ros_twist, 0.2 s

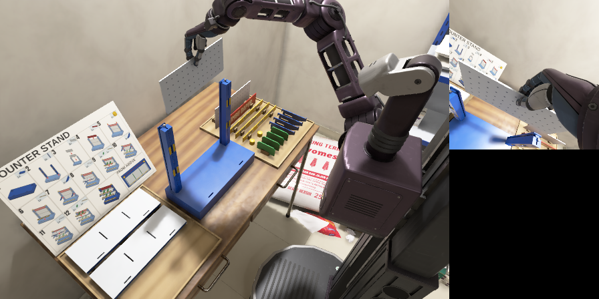R 559 -105 452, 6 20 -98, 97 -23 2, 0, tips 12 34 105, 20 45 105, 5 46 106, -8 35 50, -18 34 45. Base. Camera 172 545 873, 29 -64 -72, -91 -41 0

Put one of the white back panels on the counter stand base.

twist: {linear: {x: -0.022, y: 0.077, z: 0.006}, angular: {x: 0.00, y: 0.00, z: 0.00}}
gripper: {position: 0.000}
thumb: {thumb_x: 0.000, thumb_y: 0.000, thumb_z: 0.000}
index: {index_x: 0.000, index_y: 0.000, index_z: 0.000}
middle: {middle_x: 0.000, middle_y: 0.000, middle_z: 0.000}
ring: {ring_x: 0.000, ring_y: 0.000, ring_z: 0.000}
little: {little_x: 0.000, little_y: 0.000, little_z: 0.000}
cmd_vel: {linear: {x: 0.000, y: 0.000}, angular: {z: 0.00}}
